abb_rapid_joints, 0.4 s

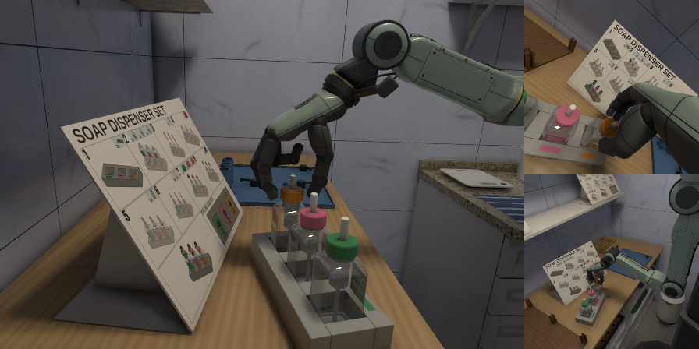R joints -26 -8 117 -2 -72 3, 469 201 146, -1 0 -100, 92 38 -1, 48, tips 19 23 149, 31 90 150, 8 90 150, -13 48 80. Torso joints 795. Base. Camera 295 766 341, 36 -89 -28, -92 -39 4
MoveAbsJ [-25.7,-8.1,117.1,-1.9,-72.4,3.4], vmax, fine, tool0;
g_MoveTo 48.0;
Set_thumb [19.4,22.8,148.6];
Set_index [31.2,89.9,149.5];
Set_middle [8.3,89.8,149.8];
Set_ring [-13.5,48.2,79.6];
Set_torso [794.6];
Set_base [0.0,0.0,0.0];

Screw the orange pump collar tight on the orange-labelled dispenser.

MoveAbsJ [-16.4,-4.8,114.0,19.6,-77.9,-31.8], vmax, fine, tool0;
g_MoveTo 48.2;
Set_thumb [19.6,22.2,148.6];
Set_middle [8.2,90.3,149.8];
Set_ring [-13.5,48.1,79.7];
Set_base [0.1,0.0,0.0];
